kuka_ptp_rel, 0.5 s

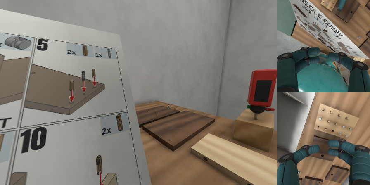R joints 146 14 -114 67 135 -68 45, 487 135 125, 0 -1 -100, 93 37 -1, 17, tips 0 -18 130, 12 16 131, -12 16 131. L joints 145 67 -61 124 -42 102 37, 275 108 350, 1 0 -100, 47 -88 0, 17, tips 0 18 130, 12 -16 130, -12 -16 130. Torso joints 392. Base. Camera 173 -52 197, 82 -56 -14, -57 -83 0

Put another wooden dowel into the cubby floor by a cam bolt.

R: PTP_REL {A1 -4.50, A2 -4.90, A3 -1.65, A4 -3.91, A5 -1.16, A6 2.99, A7 11.91}
R: GRIP(17.3)
L: GRIP(17.3)
